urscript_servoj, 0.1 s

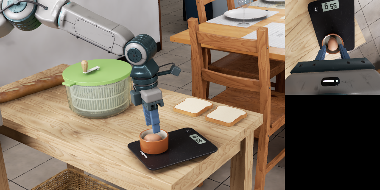R joints -51 66 -40 56 -137 -65 -45, 633 401 94, 5 8 -100, 86 -51 0, 44. Torso joints 538. Camera 1407 -513 689, -61 69 -39, 76 64 -6
servoj([-0.8932, 1.1557, -0.6938, 0.9819, -2.3928, -1.1279, -0.7825])
rq_move(153)
set_torso([0.538])

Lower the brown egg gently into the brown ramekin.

servoj([-0.9165, 1.1136, -0.7021, 1.0421, -2.3913, -1.0887, -0.8010])
rq_move(60)
